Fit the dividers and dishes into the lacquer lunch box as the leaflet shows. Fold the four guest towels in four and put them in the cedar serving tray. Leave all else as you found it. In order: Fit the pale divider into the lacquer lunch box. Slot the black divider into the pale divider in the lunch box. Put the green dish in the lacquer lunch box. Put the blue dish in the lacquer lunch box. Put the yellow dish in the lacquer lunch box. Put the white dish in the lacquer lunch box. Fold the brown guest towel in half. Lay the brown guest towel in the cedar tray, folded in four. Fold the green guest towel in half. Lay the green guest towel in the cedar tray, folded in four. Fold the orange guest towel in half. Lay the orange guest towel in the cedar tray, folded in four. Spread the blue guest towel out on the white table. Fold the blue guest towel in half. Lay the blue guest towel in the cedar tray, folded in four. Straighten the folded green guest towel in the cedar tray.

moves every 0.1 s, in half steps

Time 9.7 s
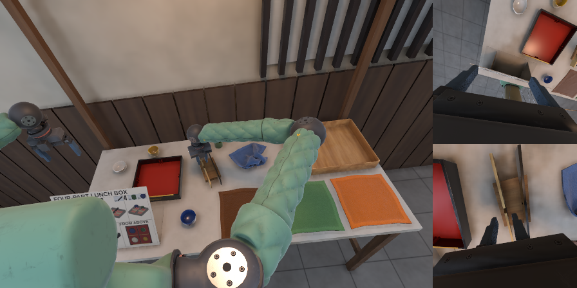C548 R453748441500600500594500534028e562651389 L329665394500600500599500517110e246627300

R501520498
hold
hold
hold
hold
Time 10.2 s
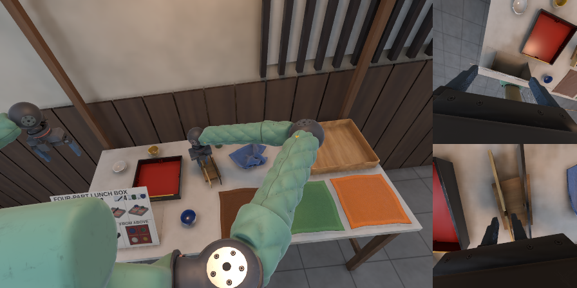C548 R453751441500600500594500533027e562653389 L329665394500600500599500517110e246627300

hold
hold
hold
R504496498
R504494498
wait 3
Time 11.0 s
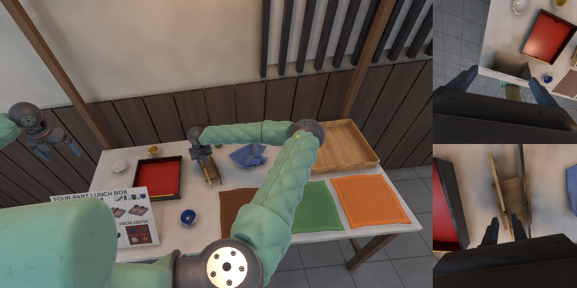C548 R454751441500600500594500533027e562653388 L329665394500600500599500517110e246627300

R502506497
R501516498
R503526500
R502532501
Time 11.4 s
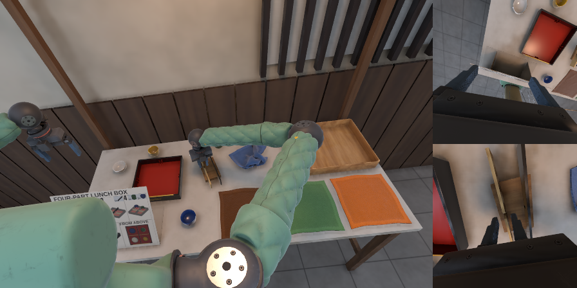C548 R454755441500600500594500533027e561654389 L329665394500600500599500517110e246627300

R501538498
R501536498
R501526498
R501516498
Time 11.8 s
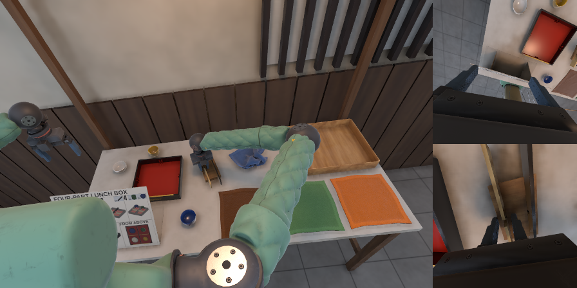C548 R453762441500600500594500533027e559658389 L329665394500600500599500517110e246627300

R503508500
hold
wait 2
R501496498500500500473
hold
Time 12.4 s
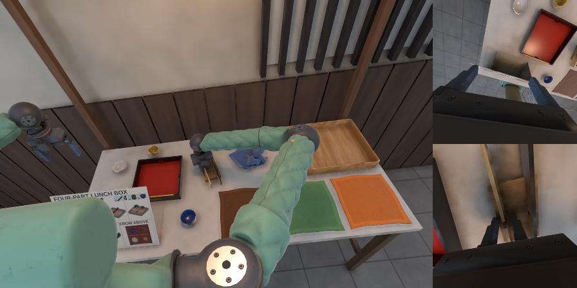C548 R453763441500600500594500533027e559659389 L329665394500600500599500517110e246627300

hold
hold
hold
hold
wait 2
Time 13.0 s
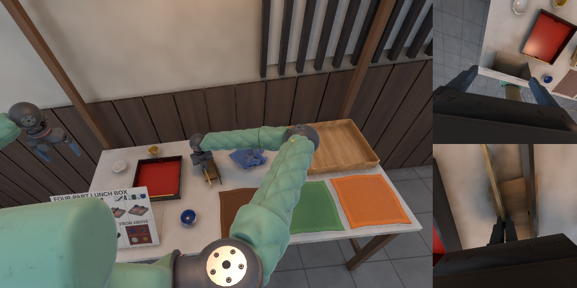C548 R453763441500600500594500533005e559659389 L329665394500600500599500517110e246627300

R502478497
R501456498500502500500
R497432498500506500500
R489422494500512500500
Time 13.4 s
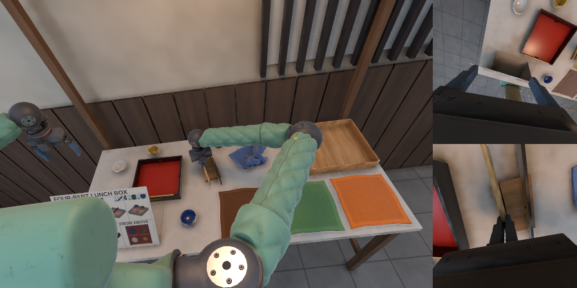C548 R453753441500600500595500531005e561656389 L329665394500600500599500517110e246627300

R478430495500522500500e484476513
R468448492498530499500e468482521
R462470493498534499500e464500520
R463488492500534500500e462510519
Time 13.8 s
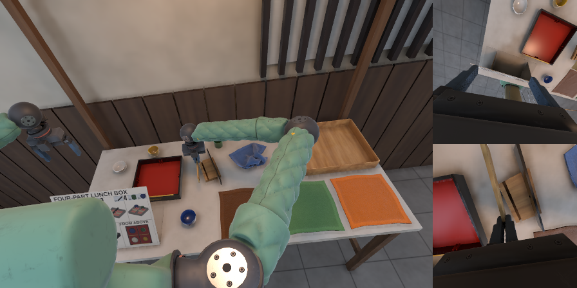C548 R446744440501600500600499509005e558651391 L329665394500600500599500517110e246627300

R463496492500536500500
R459496491502536501500
R459496491502534501500
R460498489500534500500
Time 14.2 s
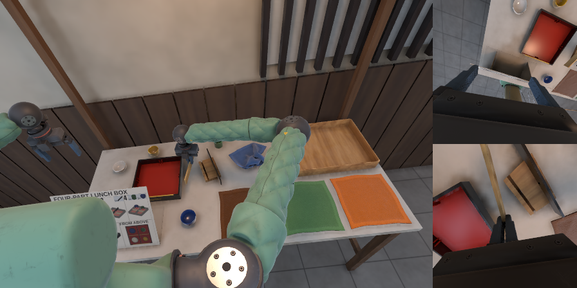C548 R437744439500600500599500483005e552653394 L329665394500600500599500517110e246627300

R460498489500534500500
R459498491500536500500
R459496493500536500500
R461496492500534500500
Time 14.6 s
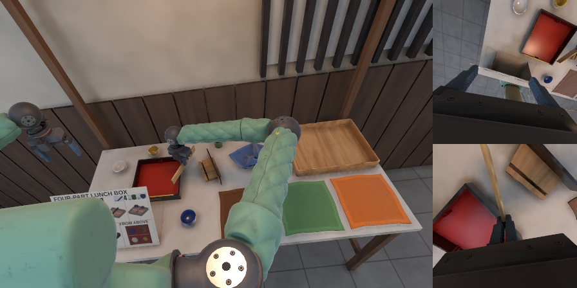C548 R428744437501600499591499458005e545655397 L329665394500600500599500517110e246627300

R461496492502534501500
R462498490502534501500
R462498490500536500500
R459498491500536500500
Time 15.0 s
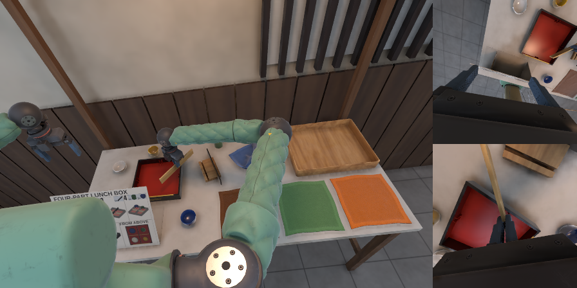C548 R419744436501600500576499435005e538658399 L329665394500600500599500517110e246627300

R459496491500534500500
R459496491502534501500
R461496492502536501500
R462498490500534500500e453508511
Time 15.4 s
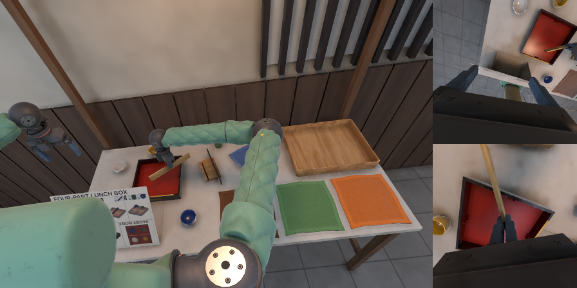C548 R410744434500600500557500418005e530660401 L329665394500600500599500517110e246627301

R459498491500534500500e451510510
R459496491500534500500
R461496492500536500500
R462496490502534501500
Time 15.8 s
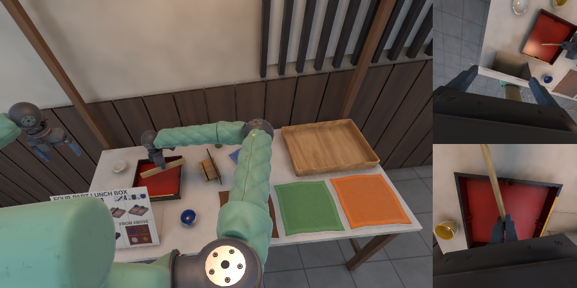C548 R401744433501600500534500406005e522661403 L329665394500600500599500517110e246627301

R462498490502534501500
R462502490500534500500
R461516492500532500500
R465530493502526501500
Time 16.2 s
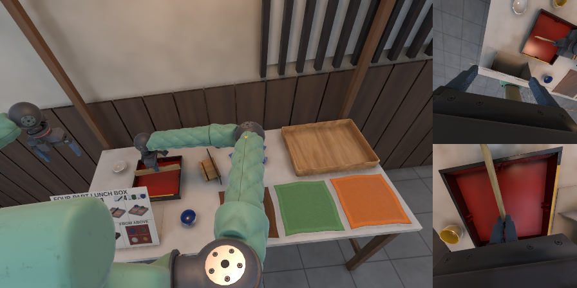C548 R392746431500600500511500401005e514665404 L329665394500600500599500517110e246627301

R477536494502516501500
R488534496500508500500
R495520496
hold
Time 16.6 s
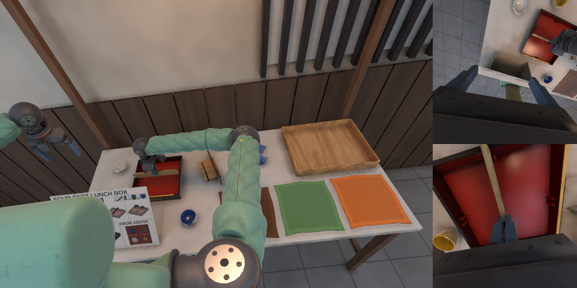C548 R389753431500600500505500400005e510669403 L329665394500600500599500517110e246627301

hold
R504496498
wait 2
R501500498
R501504498
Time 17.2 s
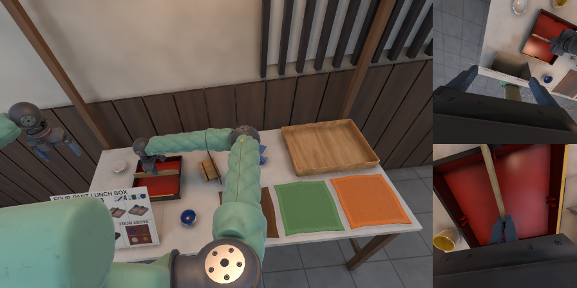C548 R389753431500600500505500400005e510669403 L329665394500600500599500517110e246627301

R501506498
R503508500
R502508497
R502508497
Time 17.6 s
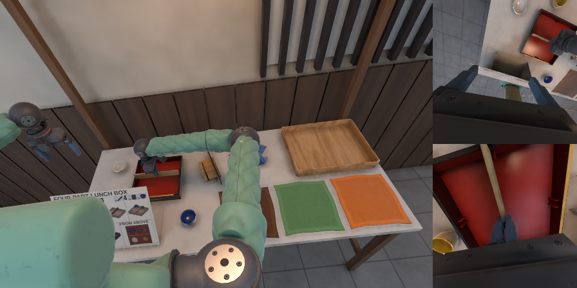C548 R389755431501600500505500400005e510671403 L329665394500600500599500517110e246627301

R501508498
R501508498
R501508498
R503506500
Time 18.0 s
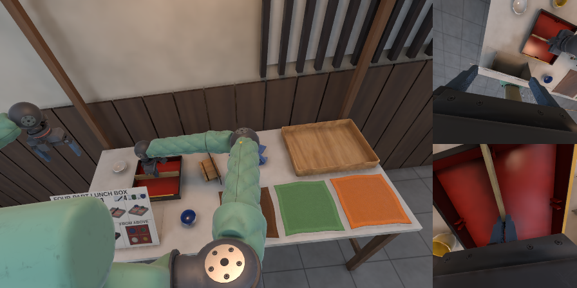C548 R389758431500600500505500400005e509672402 L329665394500600500599500517110e246627301

R503508500
R501508498
R501508498
R501508498
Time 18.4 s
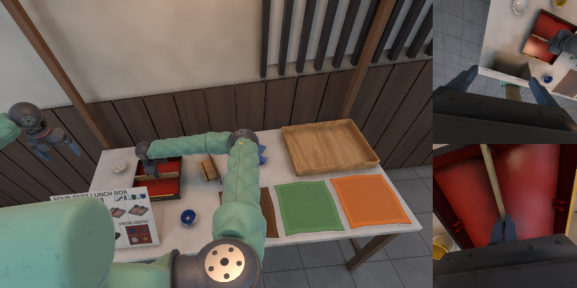C548 R389760431500600500505500400005e509673402 L329665394500600500599500517110e246627301

R502508497
R502508497
R503508500
R501508498
